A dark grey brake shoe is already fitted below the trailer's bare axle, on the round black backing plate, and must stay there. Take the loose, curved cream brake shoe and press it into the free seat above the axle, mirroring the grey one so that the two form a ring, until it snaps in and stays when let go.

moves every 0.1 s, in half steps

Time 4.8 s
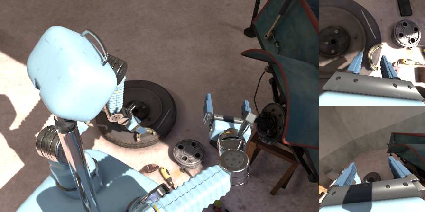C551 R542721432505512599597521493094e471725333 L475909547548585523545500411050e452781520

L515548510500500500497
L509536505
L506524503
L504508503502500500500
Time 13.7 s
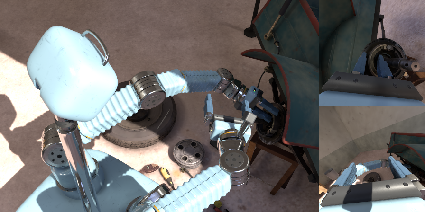C551 R542721432505512599597521493094e471725333 L600805481582538457457590499034e486754472

L472484514
L457476522
L446472529
L431466535e462448509
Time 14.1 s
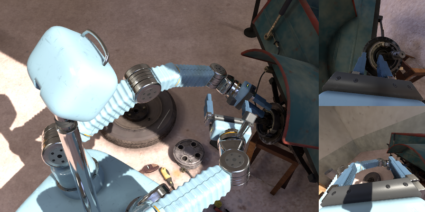C551 R542721432505512599597521493094e471725333 L593802486582538457458591499034e481746474

L422460540
L418458541
L419460544
L437468534
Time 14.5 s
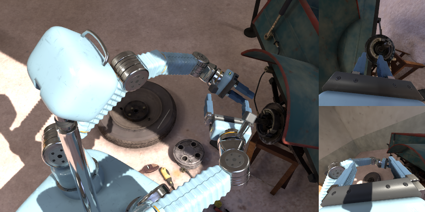C551 R542721432505512599597521493094e471725333 L577794494582538457458591499034e471735476

L455476522
L476486511
L489492505
hold
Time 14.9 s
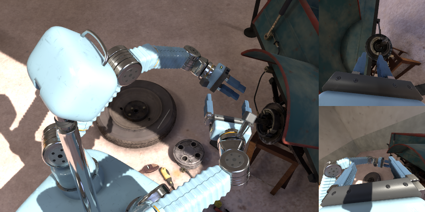C551 R542721432505512599597521493094e471725333 L571791497582538457457591499034e467732478

hold
hold
hold
hold
